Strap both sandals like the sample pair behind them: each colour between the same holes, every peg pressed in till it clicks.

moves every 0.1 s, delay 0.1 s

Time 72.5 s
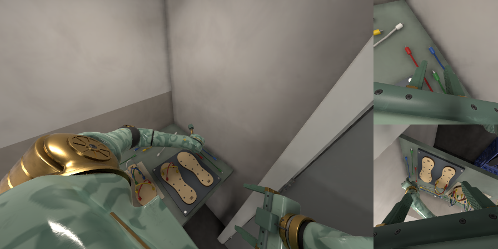C539 R539601284469576557462545420100e612566207 L509647390501568573600500499035e442584336 E546539

hold
hold
hold
L503509499
L505519499
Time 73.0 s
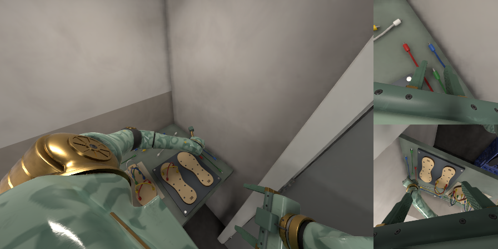C539 R539601284469576557462545420100e612566207 L509649390501568574600500499035e443585335 E546539

L505520499
L502516499
L500512499
L500509499
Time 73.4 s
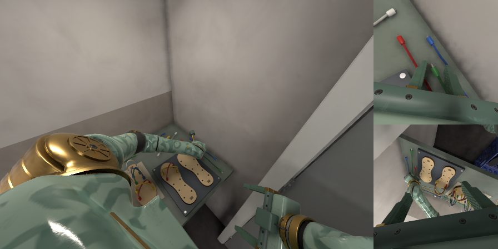C539 R539601284469576557462545420100e612566207 L511656390501568574600500499035e447589334 E546539

hold
L500503499500500500500
L500503499500500500465
hold
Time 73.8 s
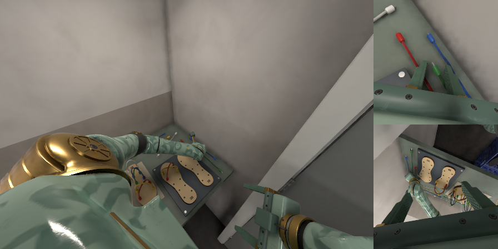C539 R539601284469576558462546420100e612566207 L511659390501567574600501499035e448590333 E546539

hold
hold
hold
hold
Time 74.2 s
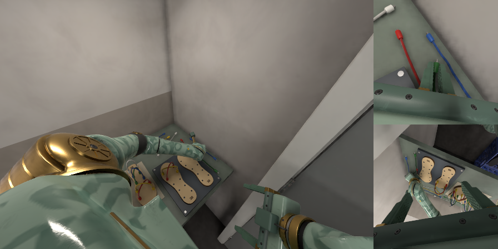C539 R539601284469576558462545420100e612566207 L511659390501567574600500499011e448590333 E546539

L498492500
L498478499
L500461498496499499500
L502451494492498498500
